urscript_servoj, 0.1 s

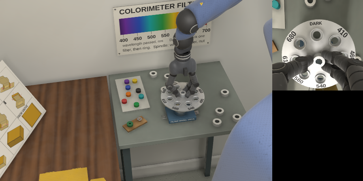R joints 124 22 -124 120 -59 17 -70, 644 -55 122, 0 0 -100, -29 -96 0, 15, tips 0 -20 176, 15 17 178, -15 19 178. Torso joints 649. Camera -438 681 1226, 69 -33 -64, -47 -88 -5
servoj([2.1576, 0.3868, -2.1606, 2.0860, -1.0211, 0.3012, -1.2224])
rq_move(230)
set_thumb([0.000, -0.020, 0.176])
set_index([0.015, 0.017, 0.178])
set_middle([-0.015, 0.019, 0.178])
set_torso([0.649])

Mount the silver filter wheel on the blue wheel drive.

servoj([2.1635, 0.3645, -2.1621, 2.0982, -1.0014, 0.2993, -1.3721])
rq_move(255)
set_thumb([0.000, 0.008, 0.163])
set_index([0.015, -0.003, 0.169])
set_middle([-0.015, -0.004, 0.168])
